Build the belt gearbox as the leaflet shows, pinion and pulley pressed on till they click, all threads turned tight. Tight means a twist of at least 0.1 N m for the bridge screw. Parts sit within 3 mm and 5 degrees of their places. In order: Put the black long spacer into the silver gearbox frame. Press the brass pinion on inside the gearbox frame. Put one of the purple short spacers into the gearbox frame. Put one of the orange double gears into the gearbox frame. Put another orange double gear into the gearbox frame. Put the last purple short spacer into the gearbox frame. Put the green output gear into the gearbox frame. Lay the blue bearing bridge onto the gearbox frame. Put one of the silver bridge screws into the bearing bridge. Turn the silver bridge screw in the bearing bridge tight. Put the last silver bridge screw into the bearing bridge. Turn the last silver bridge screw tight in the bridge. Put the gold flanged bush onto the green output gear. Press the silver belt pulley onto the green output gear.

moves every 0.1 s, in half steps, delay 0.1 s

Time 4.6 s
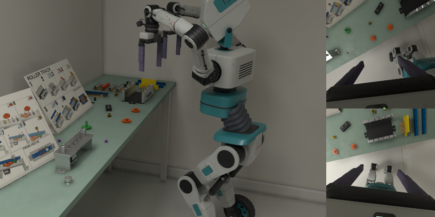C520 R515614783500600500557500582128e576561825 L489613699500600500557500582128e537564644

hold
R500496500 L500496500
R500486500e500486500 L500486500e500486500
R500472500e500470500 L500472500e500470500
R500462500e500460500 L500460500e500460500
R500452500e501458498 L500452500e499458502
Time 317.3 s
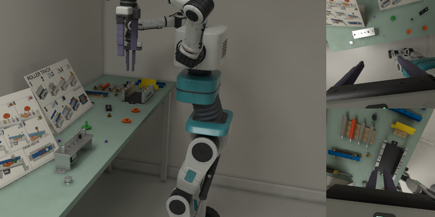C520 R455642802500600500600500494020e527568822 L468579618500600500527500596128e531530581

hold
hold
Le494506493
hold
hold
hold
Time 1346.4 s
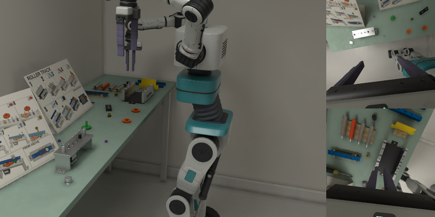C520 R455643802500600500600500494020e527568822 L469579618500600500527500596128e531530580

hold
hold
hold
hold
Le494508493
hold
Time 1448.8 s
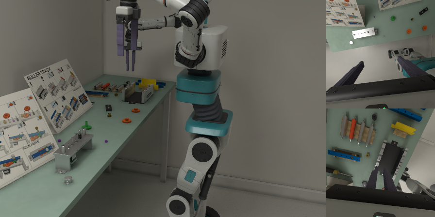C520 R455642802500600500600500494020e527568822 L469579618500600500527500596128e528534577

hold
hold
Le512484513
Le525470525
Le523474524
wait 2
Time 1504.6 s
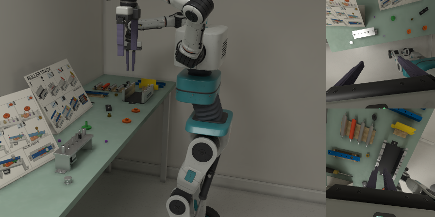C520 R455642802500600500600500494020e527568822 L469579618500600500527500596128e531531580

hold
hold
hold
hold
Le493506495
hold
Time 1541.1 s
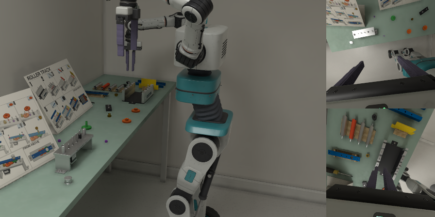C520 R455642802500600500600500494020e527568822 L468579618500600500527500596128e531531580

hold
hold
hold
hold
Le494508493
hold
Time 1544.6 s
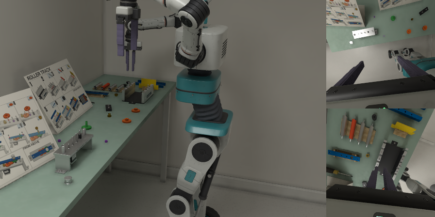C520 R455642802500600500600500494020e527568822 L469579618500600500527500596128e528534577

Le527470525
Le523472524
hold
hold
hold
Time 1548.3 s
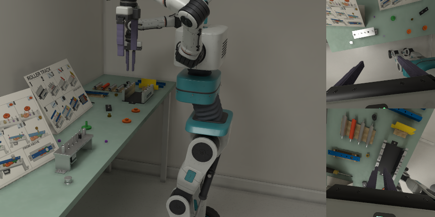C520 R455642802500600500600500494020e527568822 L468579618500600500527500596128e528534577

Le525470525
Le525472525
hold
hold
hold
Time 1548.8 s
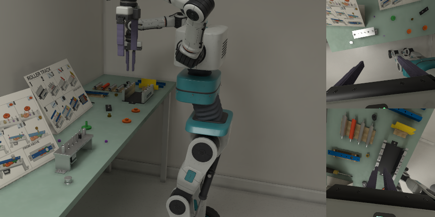C520 R455643802500600500600500494020e527568822 L469579618500600500527500596128e532529581

hold
hold
Le494508493
hold
hold
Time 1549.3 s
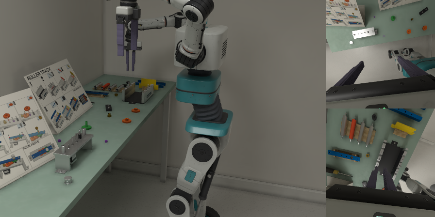C520 R455642802500600500600500494020e527568822 L468579618500600500527500596128e531530581

hold
hold
hold
Le494506493
hold
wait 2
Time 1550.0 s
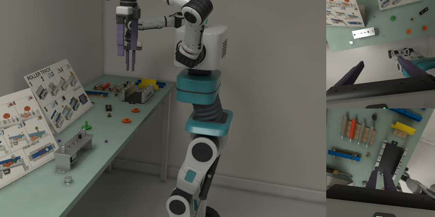C520 R455642802500600500600500494020e527568822 L469579618500600500527500596128e530531580

hold
Le495506496
hold
Le493506495
hold
hold
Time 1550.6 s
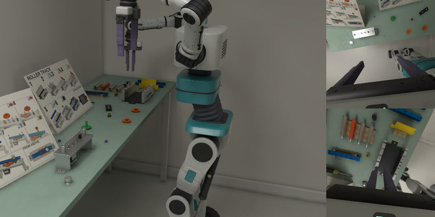C520 R455642802500600500600500494020e527568822 L468579618500600500527500596128e529532579

hold
hold
Le495506496
hold
hold
hold
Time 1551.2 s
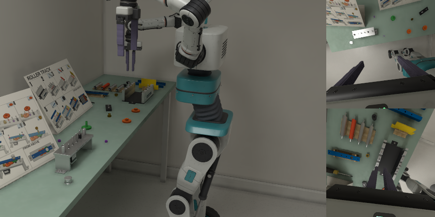C520 R455643802500600500600500494020e528568822 L469579618500600500527500596128e529533578

hold
hold
Le494508493
hold
hold
hold
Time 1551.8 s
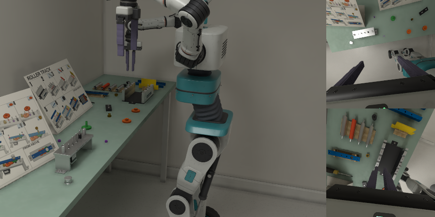C520 R455642802500600500600500494020e528568822 L469579618500600500527500596128e528534577

hold
hold
Le511486511
Le524472522
Le525472525
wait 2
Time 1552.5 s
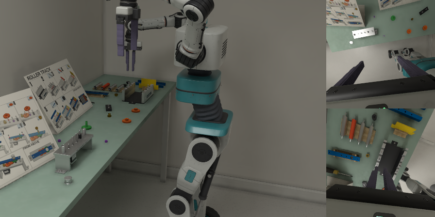C520 R455643802500600500600500494020e527568822 L469579618500600500527500596128e531530581

hold
hold
hold
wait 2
Le494506493
hold
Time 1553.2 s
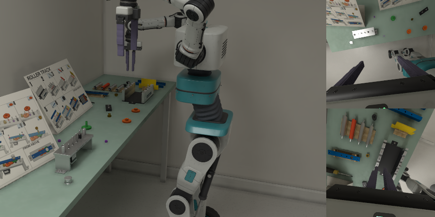C520 R455642802500600500600500494020e527568822 L468579618500600500527500596128e532530581

hold
hold
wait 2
Le493506495
hold
hold
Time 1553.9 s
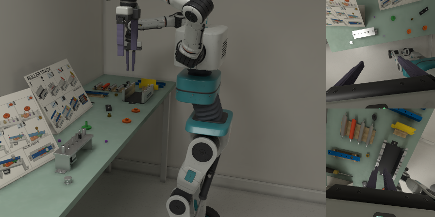C520 R455642802500600500600500494020e527568822 L469579618500600500527500596128e531531580

hold
Le494508493
hold
hold
hold
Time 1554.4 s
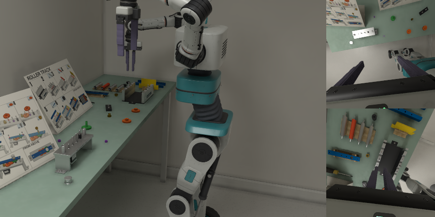C520 R455642802500600500600500494020e528568822 L468579617500600500527500596128e530532579

hold
Le493506495
hold
hold
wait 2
Le493508495
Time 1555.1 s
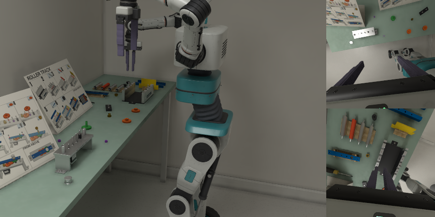C520 R455642802500600500600500494020e527568822 L469579618500600500527500596128e529533578

hold
hold
hold
hold
hold
Le508490507
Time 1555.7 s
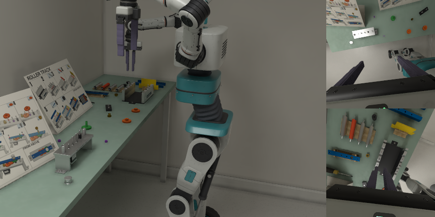C520 R455642802500600500600500494020e528568822 L469579618500600500527500596128e528534578

Le521476519
Le523472524
hold
hold
hold
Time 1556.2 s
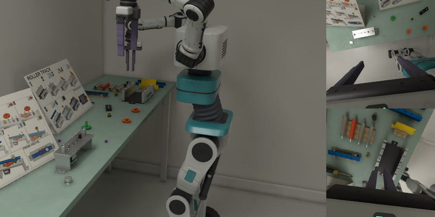C520 R455642802500600500600500494020e527568822 L469579618500600500527500596128e532530581

hold
hold
hold
Le496506494
hold
hold
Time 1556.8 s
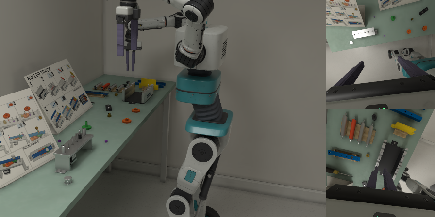C520 R455642802500600500600500494020e527568822 L468579618500600500527500596128e531530581

hold
hold
Le492508493
hold
hold
hold
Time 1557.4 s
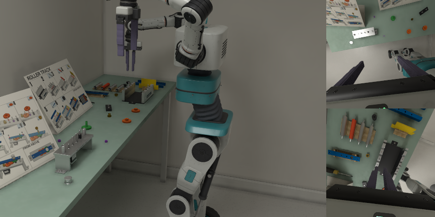C520 R455642802500600500600500494020e527568822 L469579618500600500527500596128e530531579

hold
hold
Le495506496
hold
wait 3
Le494506493
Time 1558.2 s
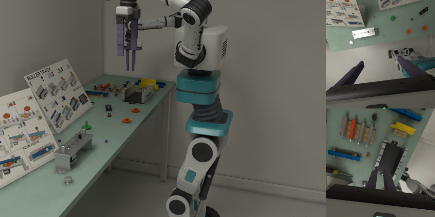C520 R455642802500600500600500494020e528568822 L468579618500600500527500596128e530532579

hold
hold
hold
hold
Le495506496
hold
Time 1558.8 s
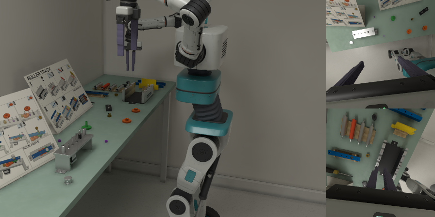C520 R455642802500600500600500494020e527568822 L469579618500600500527500596128e529533578

hold
Le495506496
hold
hold
hold
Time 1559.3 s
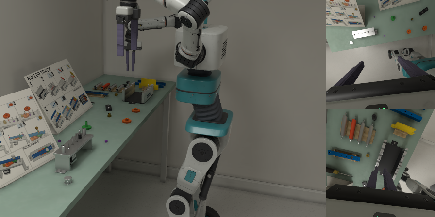C520 R455642802500600500600500494020e528568822 L468579618500600500527500596128e528534577

hold
Le511486511
Le524472522
Le525472525
hold
hold
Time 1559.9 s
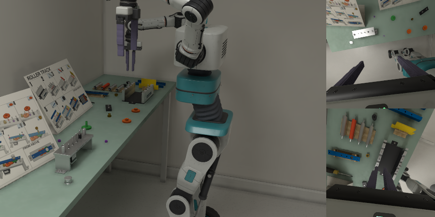C520 R455642802500600500600500494020e527568822 L469579618500600500527500596128e531530581

hold
hold
hold
hold
Le496506494
hold
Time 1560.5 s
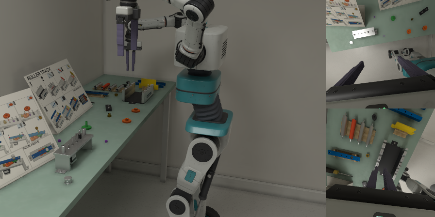C520 R455642802500600500600500494020e528568822 L468579618500600500527500596128e532530581

hold
hold
hold
Le494506493
hold
hold
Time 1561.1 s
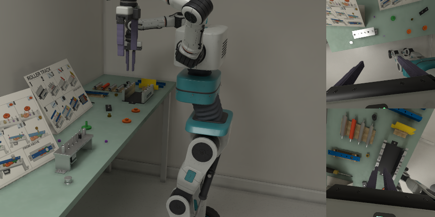C520 R455642802500600500600500494020e527568822 L469578618500600500527500596128e531531580

hold
hold
Le495506496
hold
hold
Le495504496
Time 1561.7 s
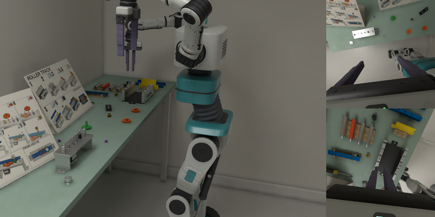C520 R455642802500600500600500494020e527568822 L468579617500600500527500596128e530532579

hold
hold
hold
hold
Le495506496
hold
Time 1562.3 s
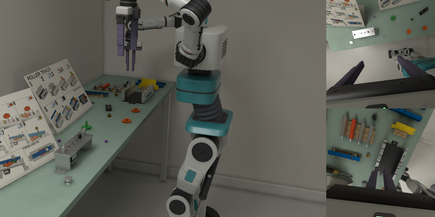C520 R455642802500600500600500494020e527568822 L469579618500600500527500596128e529533578

hold
hold
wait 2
Le493508495
hold
hold
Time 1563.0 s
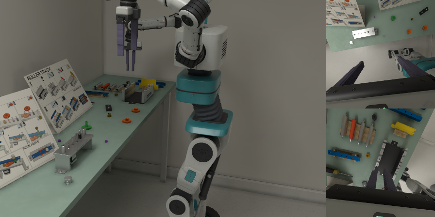C520 R455642802500600500600500494020e528568822 L469579618500600500527500596128e528534578

hold
hold
hold
Le515482512
Le527468525
Le523474524
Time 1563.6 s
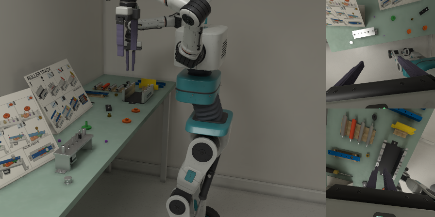C520 R455642802500600500600500494020e528568822 L468579617500600500527500596128e529533578

hold
hold
hold
hold
hold
hold
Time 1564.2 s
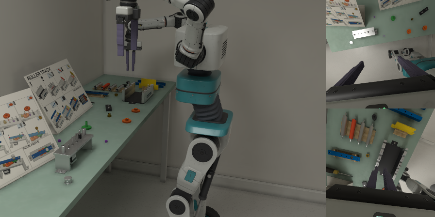C520 R455642802500600500600500494020e527568822 L468579618500600500527500596128e532529581

hold
Le494506493
hold
hold
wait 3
Le494508493
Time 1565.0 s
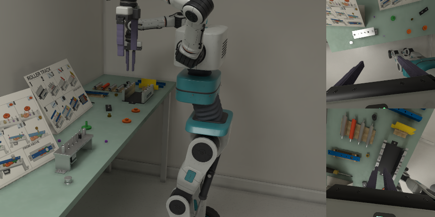C520 R455642802500600500600500494020e527568822 L468579618500600500527500596128e531530581

hold
hold
hold
hold
Le495506496
hold
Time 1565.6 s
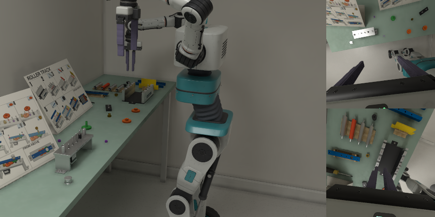C520 R455642802500600500600500494020e528568822 L469579618500600500527500596128e530531580

Le494506493
hold
hold
hold
hold
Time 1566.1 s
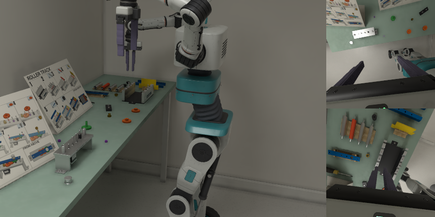C520 R455642802500600500600500494020e527568822 L468579618500600500527500596128e529533579

hold
hold
Le493508495
hold
hold
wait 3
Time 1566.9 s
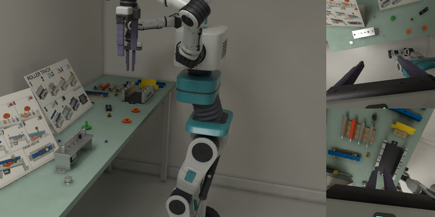C520 R455642802500600500600500494020e527568822 L469579618500600500527500596128e528534578

hold
Le493506495
hold
hold
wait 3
Le515484512
